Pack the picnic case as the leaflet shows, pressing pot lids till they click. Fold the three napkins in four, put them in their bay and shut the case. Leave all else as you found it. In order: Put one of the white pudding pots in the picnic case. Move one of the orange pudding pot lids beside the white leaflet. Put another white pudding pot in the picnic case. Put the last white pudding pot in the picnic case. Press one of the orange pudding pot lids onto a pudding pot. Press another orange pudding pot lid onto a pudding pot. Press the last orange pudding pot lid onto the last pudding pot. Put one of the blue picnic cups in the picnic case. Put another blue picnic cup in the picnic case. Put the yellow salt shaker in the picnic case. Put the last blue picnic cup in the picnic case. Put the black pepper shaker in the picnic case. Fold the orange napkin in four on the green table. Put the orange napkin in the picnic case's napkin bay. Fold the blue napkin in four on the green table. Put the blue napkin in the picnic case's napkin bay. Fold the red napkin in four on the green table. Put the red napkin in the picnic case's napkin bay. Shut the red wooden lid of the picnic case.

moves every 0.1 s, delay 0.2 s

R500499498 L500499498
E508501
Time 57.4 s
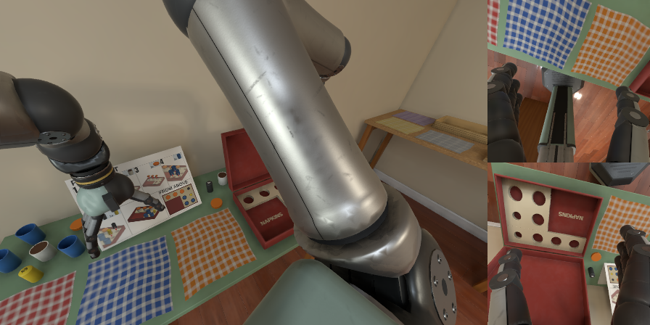C537 R541585362500600499427500431126t500425645i523574647m500574647r477574647e495493304 L433593309500600500573500569126t500576645i523426647m500426647r477426647e415497236 E457537

E529503
E559507
E592511
E620514
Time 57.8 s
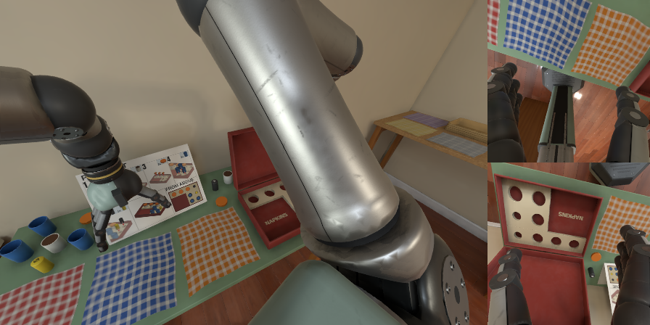C538 R555584357500600499421500439126t500425645i523574647m500574647r477574647e503492305 L442593315500600500579500561126t500576645i523426647m500426647r477426647e416497245 E463538

E640516
E650517
E649517
E638516
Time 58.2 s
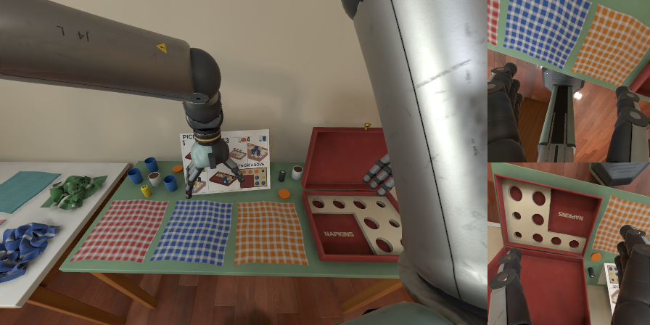C542 R617583308500600499400500491126t500425645i523574647m500574647r477574647e545491292 L499592334500600500600500509126t500576645i523426647m500426647r477426647e440495288 E495542

E618514
E588510
E553506
hold
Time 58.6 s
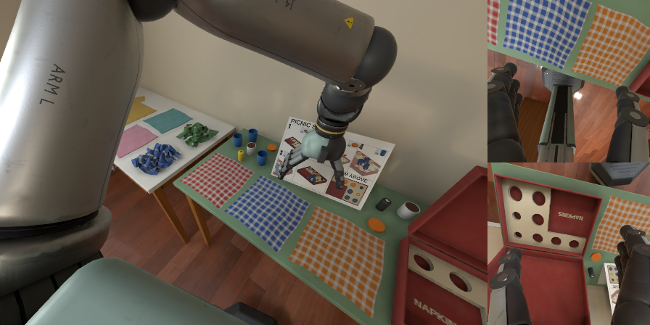C546 R643581237499600499410500544126t500425645i523574647m500574647r477574647e573489260 L556590320500600500590500456126t500576645i523426647m500426647r477426647e481494312 E526545

hold
hold
hold
hold
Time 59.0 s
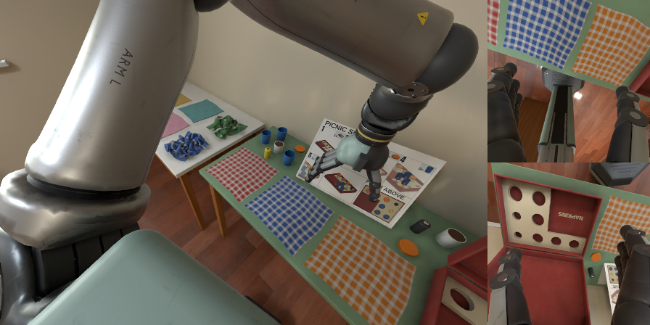C546 R644581224499600499415500552126t500425645i523574647m500574647r477574647e576489254 L564590315500600500585500448126t500576645i523426647m500426647r477426647e489494313 E532546

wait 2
B500495498
B499487493
B498477488
B497467484
B496459480
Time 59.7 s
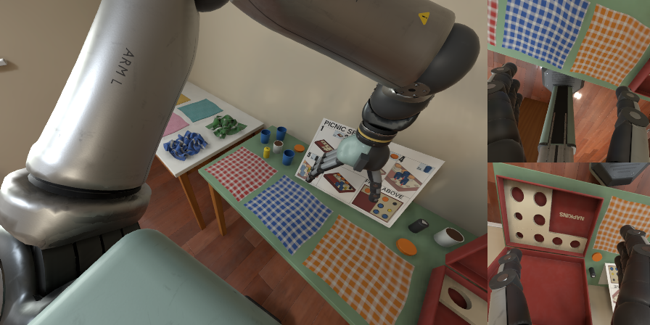C546 R644580224500600499415500552126t500425645i523574647m500574647r477574647e579489251 L564590315501600500585499448126t500576645i523426647m500426647r477426647e492494311 E532546

B494451475
B494447473
B494443471
B493440469
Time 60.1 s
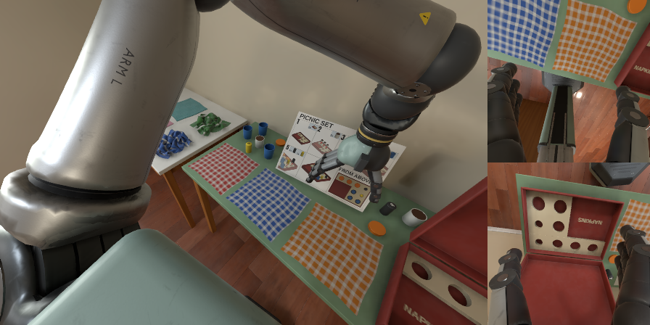C546 R644581224499600499415500552126t500425645i523574647m500574647r477574647e579489251 L564590315500600500585500448126t500576645i523426647m500426647r477426647e492494311 E532546

B493439469
B494441470
B494443471
B494448473
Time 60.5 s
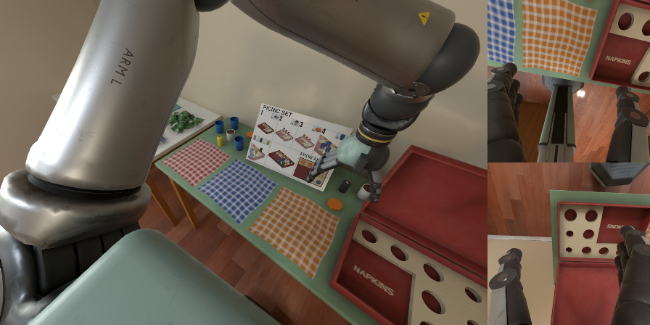C546 R644581224499600499415500552126t500425645i523574647m500574647r477574647e579489251 L564590315500600500585500448126t500576645i523426647m500426647r477426647e493494311 E532546

B495454477
B496461480
B497469484
B498480489
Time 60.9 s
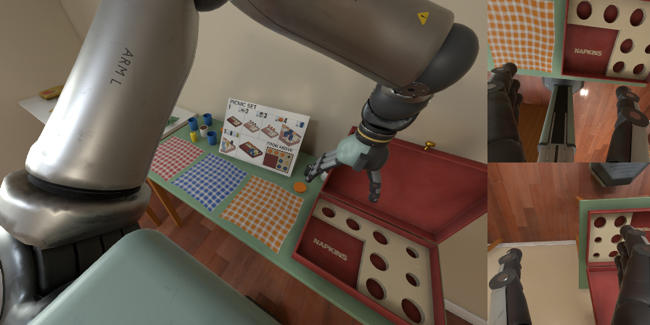C546 R643581225499600500415500552126t500425645i523574647m500574647r477574647e576489253 L563590315500600500585500448126t500576645i523426647m500426647r477426647e490494313 E532546

B500489495
hold
hold
hold
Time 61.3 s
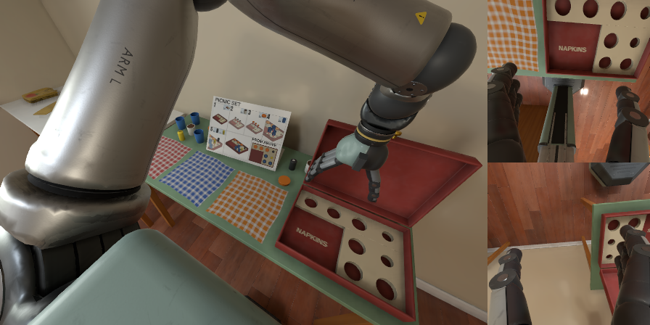C546 R643581225499600500415500552126t500425645i523574647m500574647r477574647e574489255 L563590316500600500585500448126t500576645i523426647m500426647r477426647e487494315 E532546

hold
hold
hold
hold
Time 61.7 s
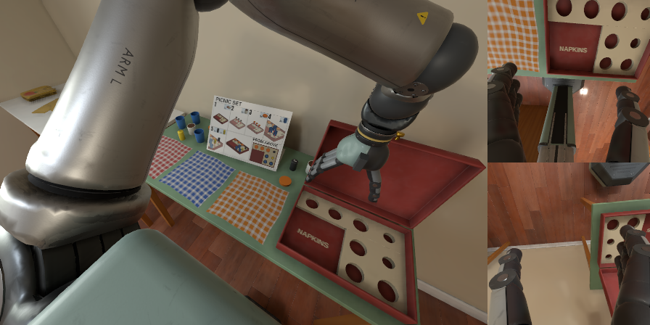C546 R644581224499600499415500552126t500425645i523574647m500574647r477574647e576489254 L564590315500600500585500448126t500576645i523426647m500426647r477426647e489494313 E532546

hold
hold
B503502500
B513508500
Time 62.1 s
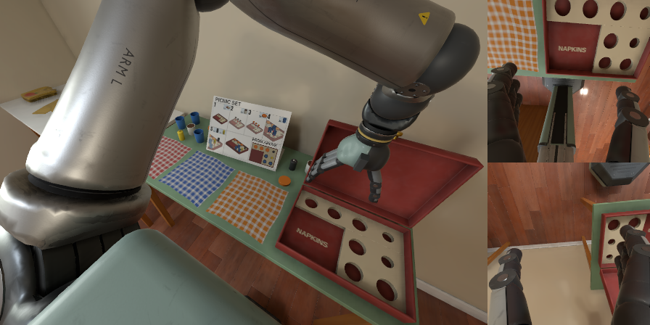C546 R644581224499600499415500552126t500425645i523574647m500574647r477574647e576489254 L564590315500600500585500448126t500576645i523426647m500426647r477426647e489494313 E532546

B525515500
B535521499
B541525499
B542526500
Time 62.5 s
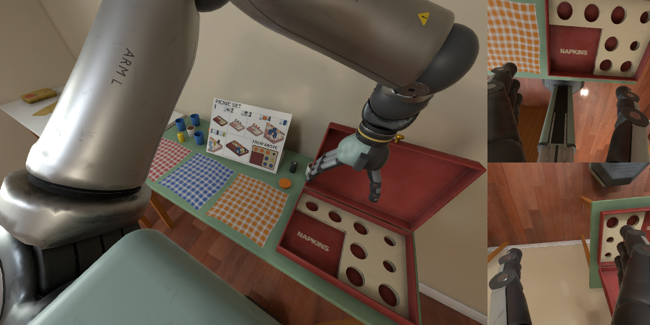C546 R644581226499600500415499552126t500425645i523574647m500574647r477574647e575489260 L564590316500600501585500448126t500576645i523426647m500426647r477426647e489494319 E532546

B538523500
B528517500
B515509500
hold
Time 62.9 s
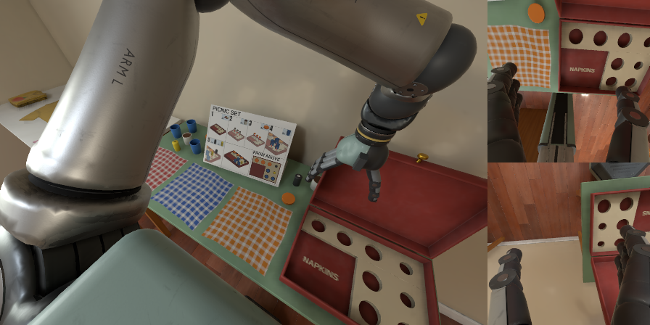C546 R644581224499600499415500552126t500425645i523574647m500574647r477574647e576489253 L564590314500600499585499448126t500576645i523426647m500426647r477426647e489493312 E532546

hold
hold
hold
R500500505
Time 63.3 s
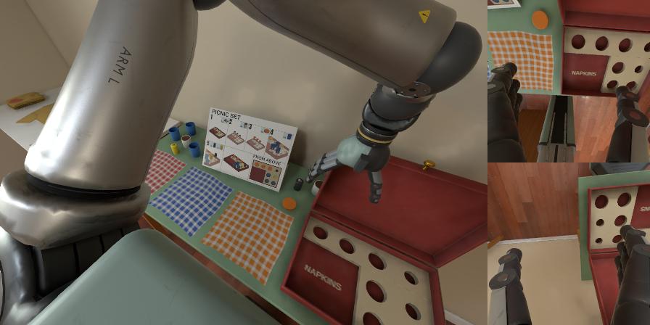C546 R643581224500600500415500552126t500425645i523574647m500574647r477574647e576489255 L564589315500600500585500448126t500576645i523426647m500426647r477426647e489494314 E532546

hold
hold
hold
hold
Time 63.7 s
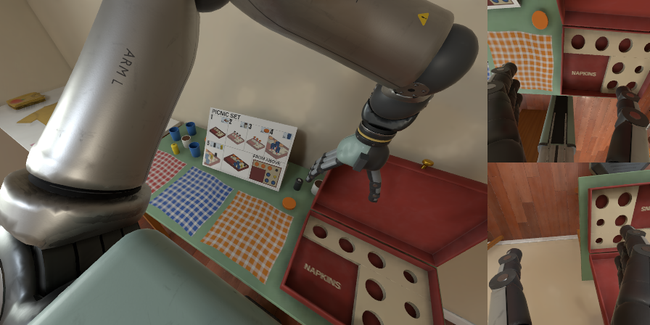C546 R644581224499600499415500552126t500425645i523574647m500574647r477574647e576489253 L564590315500600500585500448126t500576645i523426647m500426647r477426647e489494313 E532546

hold
L497498503500498499500t500496500i500504500m500504500r500504500
L494497507501495499500t500493500i500507500m500507500r500507500
L491495509501492499500t500490500i500510500m500510500r500510500
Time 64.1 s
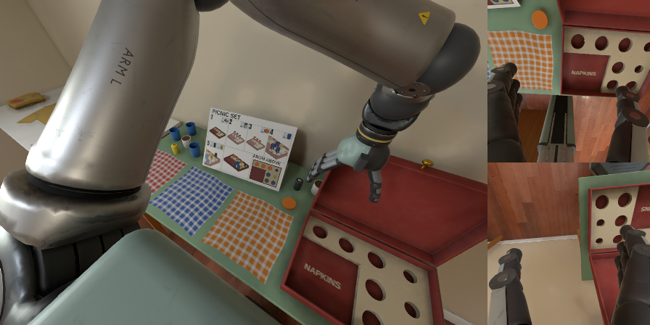C546 R644581224499600500415500552126t500425645i523574647m500574647r477574647e576489254 L564590315500600500585500448126t500576645i523426647m500426647r477426647e488494314 E532546

L490493511501490498500t500496501i500501500m500501500r500501500
L488492513502488497500t500484503i500507502m500507502r500507502
L486491516503486497500t500501500i500501500m500501500r500501500
L485490518503485497500t500499499i500503500m500503500r500503500
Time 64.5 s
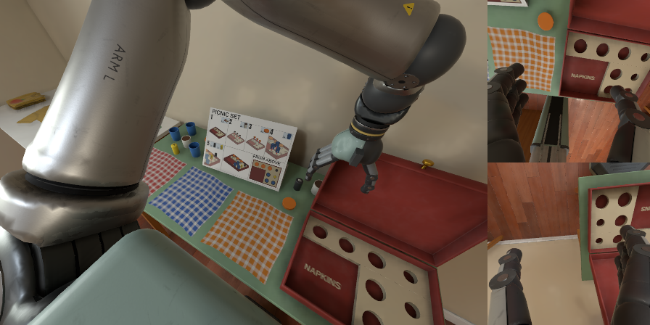C546 R644581224499600499415500552126t500425645i523574647m500574647r477574647e576489254 L561588320503600502591498460116t500567646i523433647m500433647r477433647e483493316 E532546

L485490519503484497500t500501500
L484490519503483497500t500483501i500508501m500508501r500508501
L485490518503484497500t500500499i500500499m500500499r500500499
L485489519503484497500t500494500i500503500m500503500r500503500
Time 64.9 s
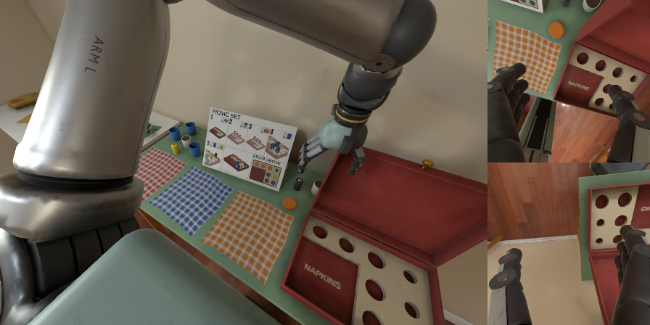C546 R644581224499600499415500552126t500425645i523574647m500574647r477574647e576489254 L555583328507600507598495482110t500564646i523437647m500437647r477437647e475492319 E532546

L486490519502484497500t500508498i500496499m500496499r500496499
L490493520502483497500
L496496521501483496500
L505500523500484496500
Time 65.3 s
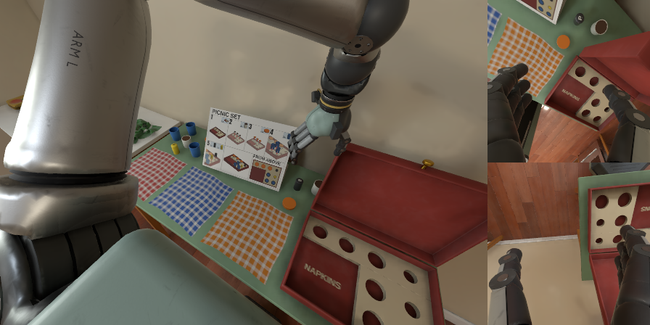C546 R644581224499600499415500552126t500425645i523574647m500574647r477574647e576489254 L549579337509599513599490507104t500561646i523439647m500439647r477439647e468492321 E532546

L511503525499484496500
L514504524498484496500
L515505525498484495500e515511505
L515505525498484495500
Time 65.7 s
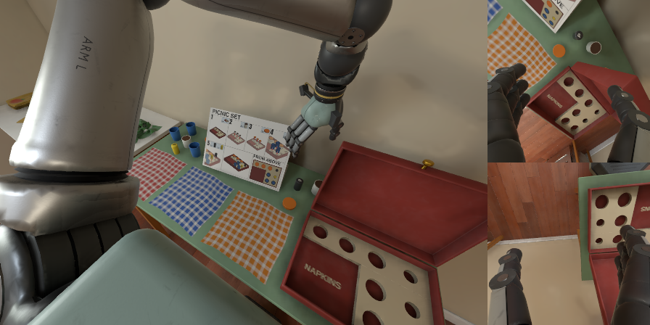C546 R644581224499600499415500552126t500425645i523574647m500574647r477574647e576489254 L552580348511598514594485532109t500564645i523437647m500437647r477437647e471496324 E532546

L514504524498484495500
L514505525498484495500
L514505525499484495500
L514505524499484496500
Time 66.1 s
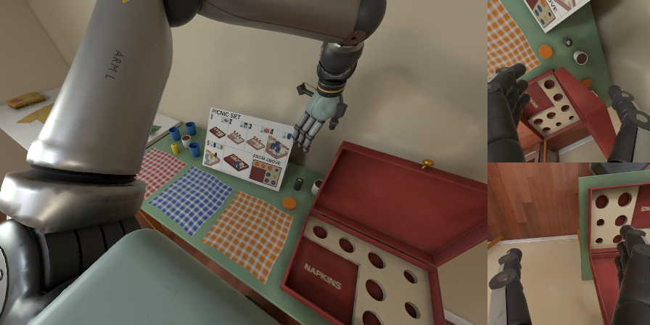C546 R644581224500600499415500552126t500425645i523574647m500574647r477574647e576489254 L559582359515598513581480555110t500564645i523437647m500437647r477437647e478501326 E532546

L513504521499486496500
L511503518499488496500
L508502515499490497500
L505501511499493497500
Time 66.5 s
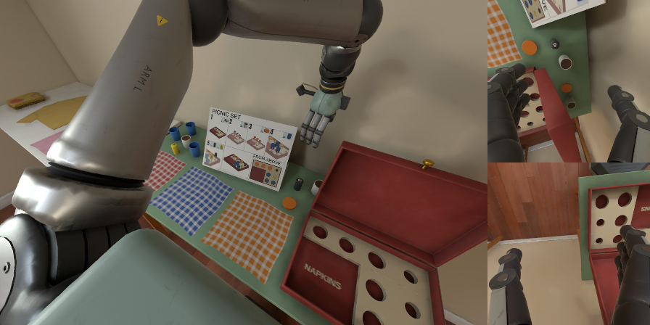C546 R644581224499600499415500552126t500425645i523574647m500574647r477574647e576489254 L566584369517597514566478572110t500564645i523437647m500437647r477437647e484507328 E532546

L503501507500495498500
hold
L499500500
hold
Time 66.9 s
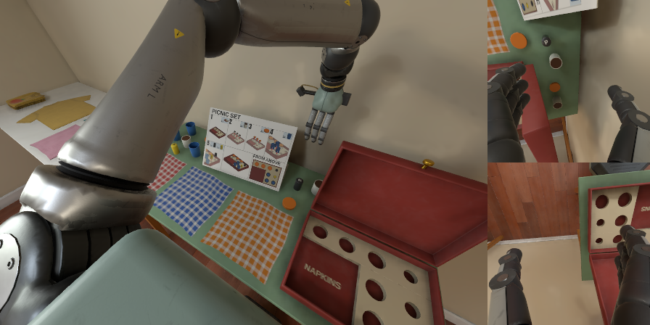C546 R644581224499600499415500552126t500425645i523574647m500574647r477574647e576489254 L569585374519597515557477579110t500564645i523437647m500437647r477437647e487509328 E532546

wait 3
L498498499
L497498499
hold
hold
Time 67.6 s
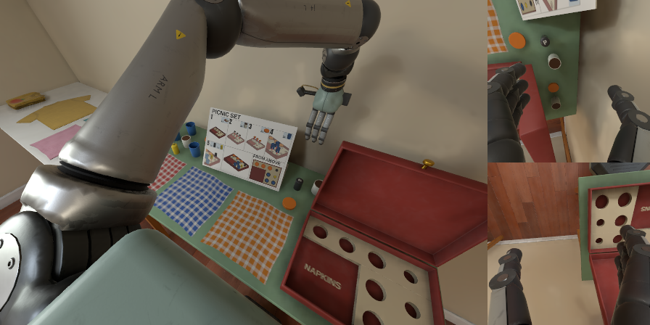C546 R644581224499600499415500552126t500425645i523574647m500574647r477574647e576489254 L569585374519597515558477578110t500564645i523437647m500437647r477437647e487509328 E532546

hold
L497499500
L495499500500499500500 B501500498
L493499501 B501500496
L491499501500499500500 B502499495
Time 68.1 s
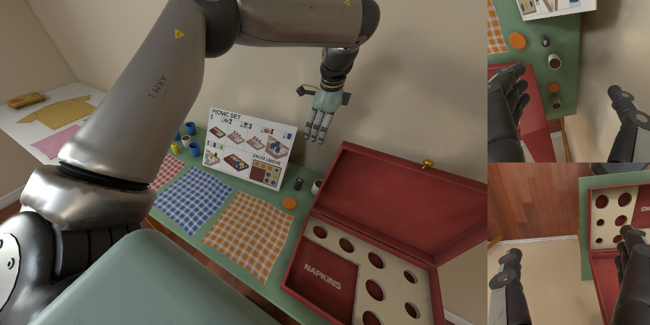C546 R644581224499600499415500552126t500425645i523574647m500574647r477574647e576489254 L568585374519597515557477578110t500564645i523437647m500437647r477437647e486509328 E532546

L489500501500498500500 B502499493
L487499501500498500500 B503499491
L483499502500498500500 B503499489
L481499503500497500500 B504499487
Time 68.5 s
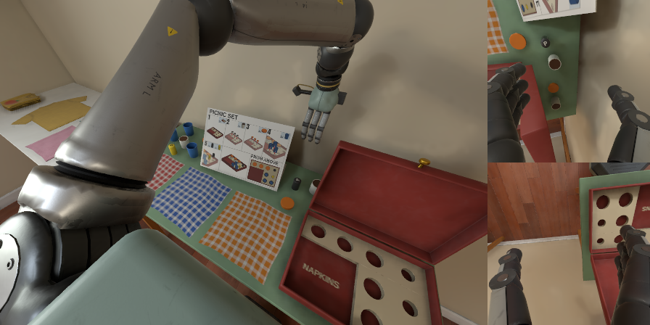C546 R644581224499600499415500552126t500425645i523574647m500574647r477574647e576489254 L564585375518597516555477580110t500564645i523437647m500437647r477437647e483509330 E532546

L479500503500497500500 B504499485
L477499503500497500500 B504498484
L475499503500497500500 B505498483
L474499502500496500500 B506498482
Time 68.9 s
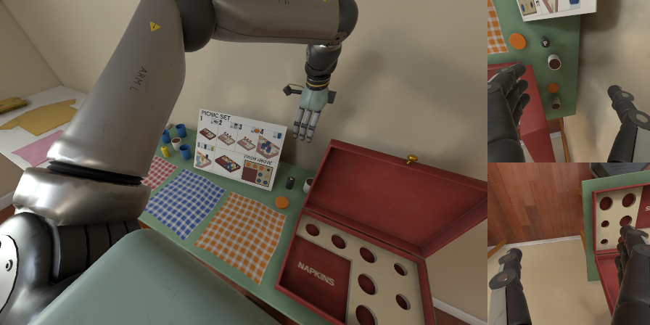C546 R644581224499600499415500552126t500425645i523574647m500574647r477574647e576489253 L556585377518597517552476582110t500564645i523437647m500437647r477437647e475508332 E532546

L472500503500496500500e478497503 B506498480
L471500503499496500500 B505497479
L469499502500496500500 B506497479
L468499501500495500500 B506498479
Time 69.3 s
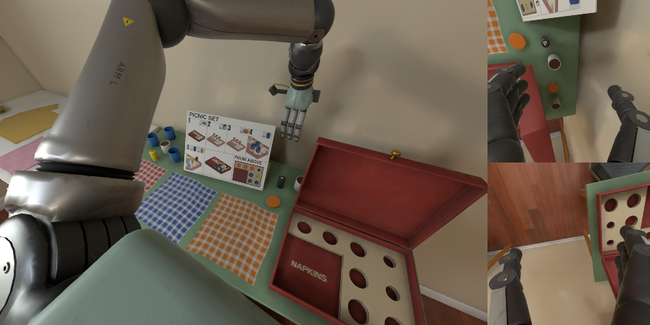C546 R644581224499600499415500552126t500425645i523574647m500574647r477574647e577489253 L544585378517597518547476585110t500564645i523437647m500437647r477437647e464506334 E532546

L468499501500495500500 B507498477
L467499501500496500500 B507498476
L466499501500495500500 B507497476
L466500500499495501500 B507497476
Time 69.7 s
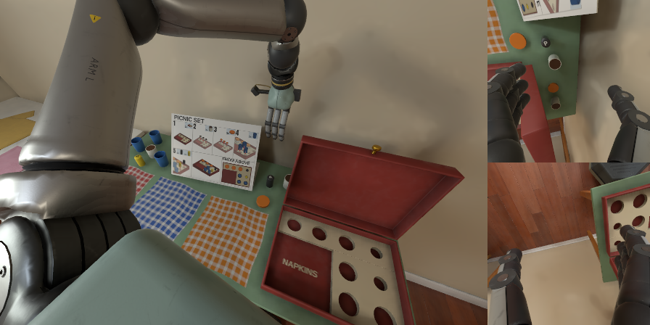C546 R644581224499600499415500552126t500425645i523574647m500574647r477574647e577489253 L531585379516597519541476588110t500564645i523437647m500437647r477437647e451507335 E532546

L467499498500495501500 B507497476
L468499497500496500500e475501496 B506498477
L467499497500496500500 B506498477
L467499497500495500500 B507497477
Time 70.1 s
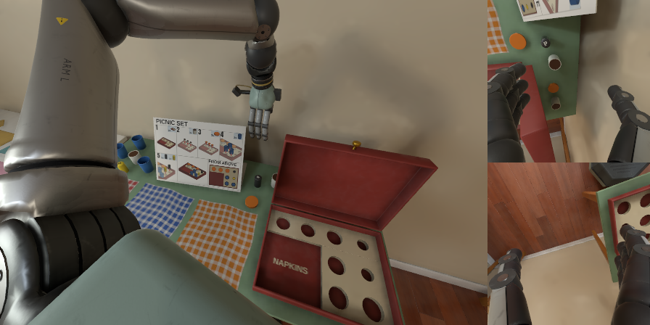C546 R644581224499600499415500552126t500425645i523574647m500574647r477574647e577489253 L516585379514597520534476591110t500564645i523437647m500437647r477437647e438508334 E532546

L469499497500495500500 B507497478
L472499497500496500500 B506498479
L473500496500496501500 B505498479
L472499495500496501500 B506498480
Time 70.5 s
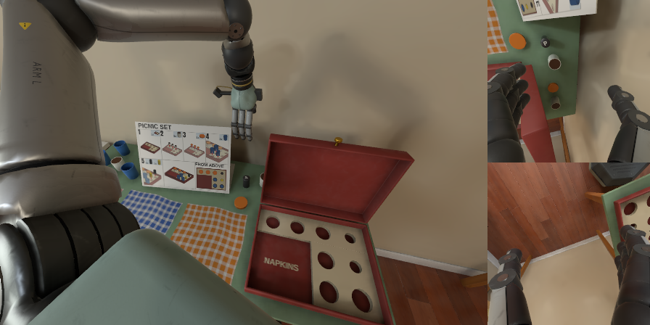C546 R644581224499600499415500552126t500425645i523574647m500574647r477574647e577489253 L503585379514597521528476593110t500564645i523437647m500437647r477437647e426510332 E532546

L475499494500496500500 B505498482
L477499495500496500500 B505498483
L478500495499497500500e486503494 B505498484
L481499495500497500500 B504498486
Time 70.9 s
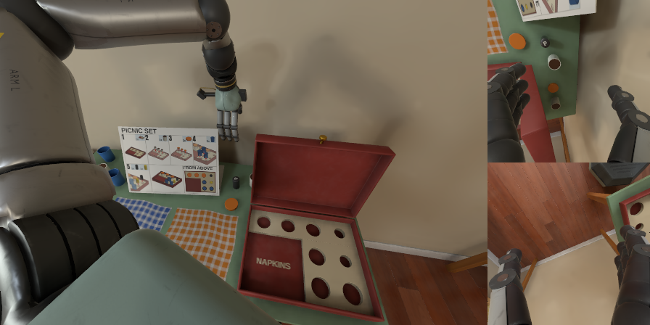C546 R644581224499600499415500552126t500425645i523574647m500574647r477574647e577489253 L491585377512597522522476594110t500564645i523437647m500437647r477437647e417513329 E532546

L483499496 B503499487
L485498496500498501500 B503499489
L487499496 B503499491
L490500497500498500500 B502499493
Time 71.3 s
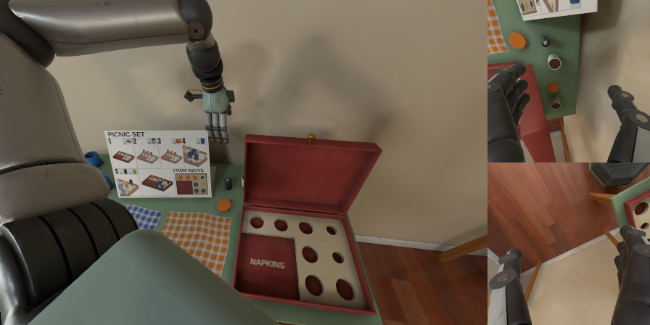C546 R644581224499600499415500552126t500425645i523574647m500574647r477574647e577489254 L483585376511597522519476595110t500564645i523437647m500437647r477437647e410515326 E532546

L494499497 B502500495
L495499497 B501500496
hold
hold
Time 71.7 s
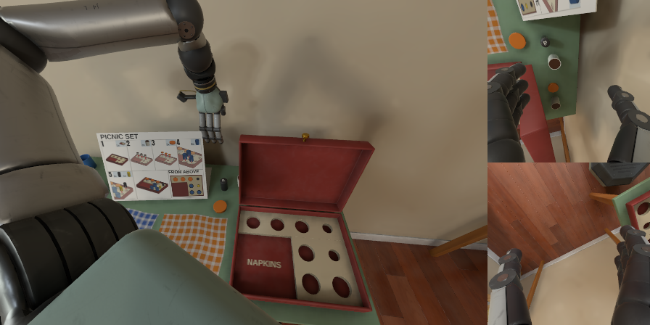C546 R644581224499600499415500552126t500425645i523574647m500574647r477574647e576489254 L479585375511597522517476596110t500564645i523437647m500437647r477437647e407517325 E532546

R504501503501499498500
R508503508502497496500t500504500i500496500m500496500r500496500
R512506513503495495500t500507500i500493500m500493500r500493500
R516507518504493493500t500510500i500490500m500490500r500490500
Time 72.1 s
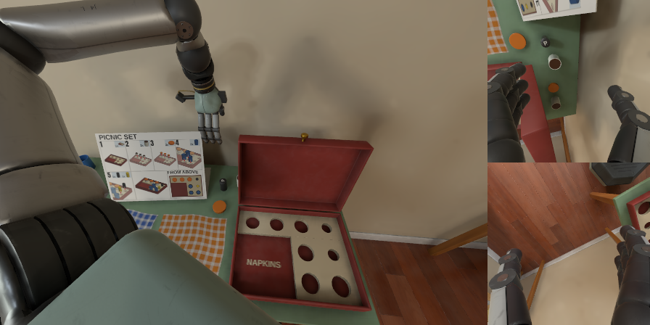C546 R645581226501600500414501551126t500425645i523574647m500574647r477574647e576489255 L479585375511597522517476596110t500564645i523437647m500437647r477437647e407517325 E532546

R521509523505492491500t500510500i500489500m500489500r500489500
R524510526505491489500t500509500i500489500m500489500r500489500
R526511528506490488500t500507500i500490500m500490500r500490500
R526511529506489487500t500506499i500496499m500496499r500496499
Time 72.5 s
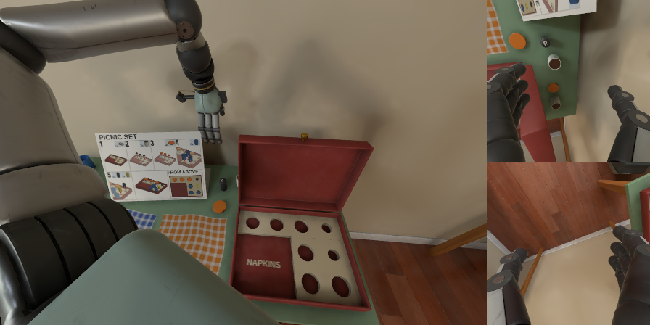C546 R653585235512599507409509542108t500436646i523561647m500561647r477561647e578493258 L479585375511597522517476596110t500564645i523437647m500437647r477437647e407517324 E532546

R527512530506489487500t500506499i500496499m500496499r500496499e507510506
R527512530507490488500t500499500i500498500m500498500r500498500
R528512529507490487500t500512502i500490501m500490501r500490501
R527512529506489487500t500499499i500499500m500499500r500499500
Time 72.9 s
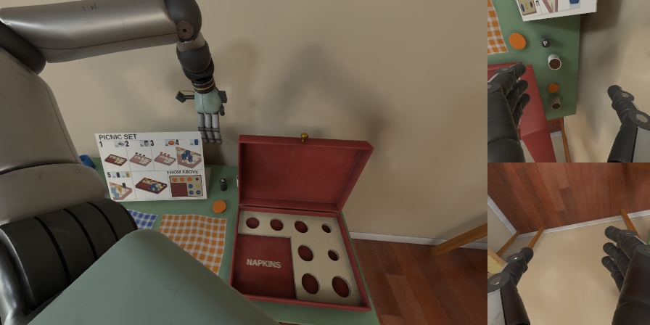C546 R665590249528594518407522528093t500443645i523554646m500554646r477554646e581497260 L479585375511597522517476596110t500564645i523437647m500437647r477437647e407517324 E532546

R527512530506489487500t500503499i500501500m500501500r500501500
R528512530507489487500
R528512530507489487500
R528512528507490487500e519516502
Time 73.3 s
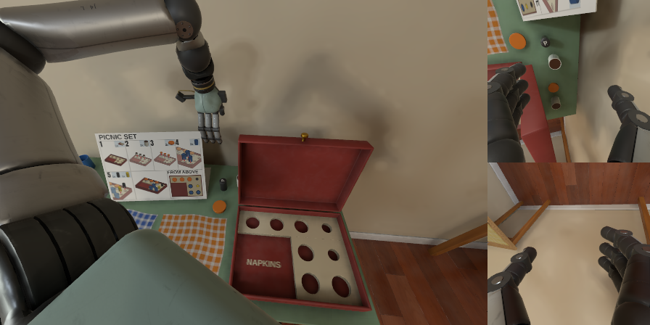C546 R678595263541585532409538515089t500445645i523551647m500551647r477551647e587504263 L479585375511597522517476596110t500564645i523437647m500437647r477437647e407517324 E532546

R527512528507490488500
R527511529506490488500
R528512529506490487500
R528512529507489487500
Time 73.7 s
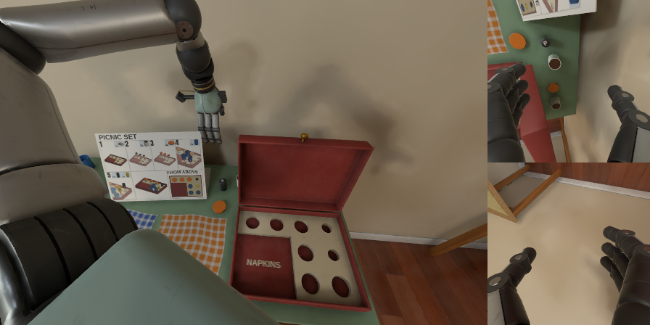C546 R690601277549574547415553505089t500445645i523553647m500553647r477553647e596511264 L479585375511597522517476596110t500564645i523437647m500437647r477437647e407517324 E532546

R528512529507489487500
R529512528506490487500
R529512529506490487500
R528511529507490487500
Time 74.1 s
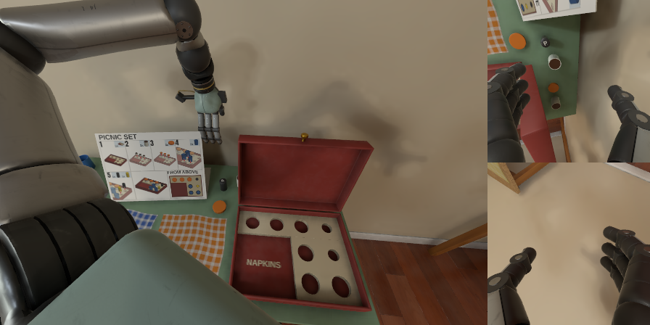C546 R703606291552559562426568497089t500445645i523553647m500553647r477553647e606523263 L479585375511597522517476596110t500564645i523437647m500437647r477437647e406517324 E532546

R528512529507489487500
R529512528506490487500
R528511527506490488500e524548484
R525510525506491489500e522549482
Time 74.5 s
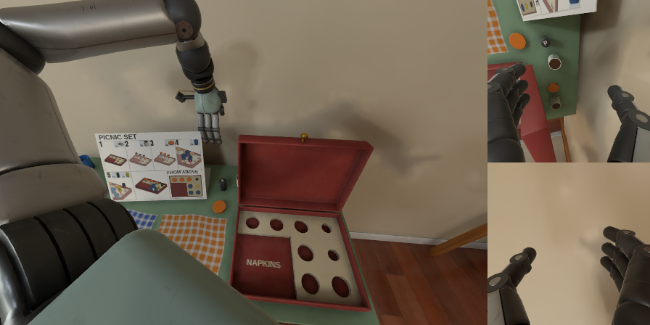C546 R715612305550543575441581493089t500445645i523553647m500553647r477553647e617540258 L479585375511597522517476596110t500564645i523437647m500437647r477437647e406517324 E532546

R522509521505492490500e520548479
R517506517504494492500e515543476
R512504511503496494500e512534478
R507501507503497496500
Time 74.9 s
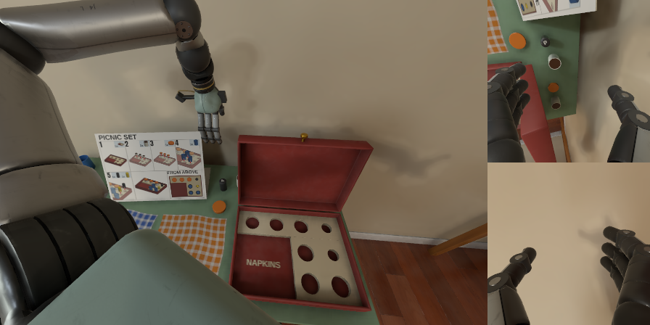C546 R726616317545530584455589492089t500445645i523553647m500553647r477553647e625559249 L479585375511597522517476596110t500564645i523437647m500437647r477437647e406517324 E532546

R503500503
R500499500500500499500
hold
hold
